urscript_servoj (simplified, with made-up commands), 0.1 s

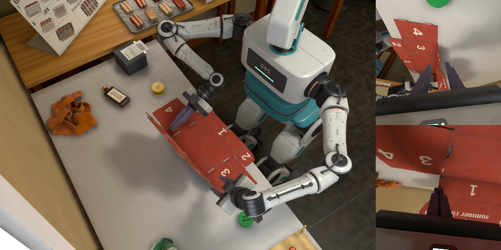R joints 91 37 -107 136 -162 93 -74, 508 -127 63, 89 -2 -46, 2 100 0, 2. L joints 98 44 -94 61 136 -87 -59, 552 203 118, -9 -66 -74, 96 14 -25, 40. Torso joints 227. Base. Camera 959 613 1388, -32 -45 -84, -78 62 -3
right: servoj([1.5864, 0.6541, -1.8692, 2.3692, -2.8318, 1.6317, -1.2981])
right: rq_move(251)
left: servoj([1.7135, 0.7731, -1.6329, 1.0692, 2.3668, -1.5247, -1.0219])
left: rq_move(175)
set_torso([0.227])
set_base([0.000, 0.000, 0.0000])

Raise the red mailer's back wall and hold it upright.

right: servoj([1.8384, 0.4861, -2.2119, 2.3898, -2.8534, 1.6418, -0.9644])
right: rq_move(255)
left: servoj([1.6941, 0.7130, -1.6214, 0.9428, 2.4046, -1.6013, -1.1673])
set_torso([0.226])
set_base([0.000, 0.000, -0.0003])
